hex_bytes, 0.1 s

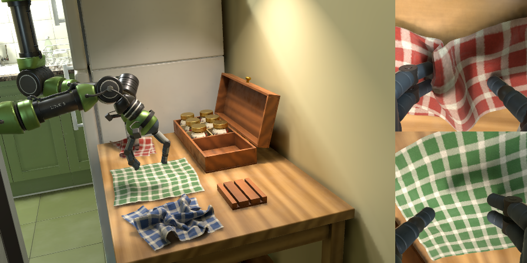R -168 444 1047, 8 100 0, -100 8 -3, 63, tips 0 -41 145, 12 39 147, -12 39 147. L -277 503 1370, 0 100 -1, -26 1 96, 63, tips 0 41 145, 12 -40 147, -12 -40 146. Base. Camera 522, -2 33 94, 100 7 0

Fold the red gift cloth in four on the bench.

8008008008008008007F88008008008008008008008008008028008088008008007D1800800800800800800800800800800800800
